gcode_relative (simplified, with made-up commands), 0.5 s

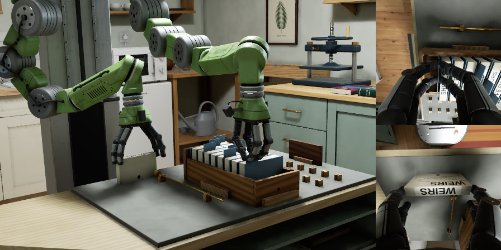R 369 -39 88, 14 -1 -99, 0 100 -1, 124, tips 18 -70 147, 18 70 147, -18 70 147, -18 -70 147. L 699 104 131, 1 0 -100, -100 -1 -1, 0, tips 18 7 146, 18 -7 146, -18 -7 146, -18 7 147. Base. Camera 1609 -723 446, -81 56 -19, 57 82 -3

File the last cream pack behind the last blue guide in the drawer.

T1 G91 G1 X-0.4 Y-0.2 Z-1.2 A0.0 B0.0 C0.0 S106.4
T1 M100 (thumb) 0.0 4.6 2.3
T1 M100 (index) 0.0 -11.8 3.1
T1 M100 (middle) 0.0 -11.0 2.9
T1 M100 (ring) 0.0 11.5 2.9
T2 G91 G1 X0.0 Y-0.4 Z-1.4 A0.0 B0.0 C0.0 S9.5
T2 M100 (thumb) 0.0 9.2 1.3
T2 M100 (index) 0.0 -11.0 1.5
T2 M100 (middle) 0.0 -9.9 1.3
T2 M100 (ring) 0.0 11.2 1.5
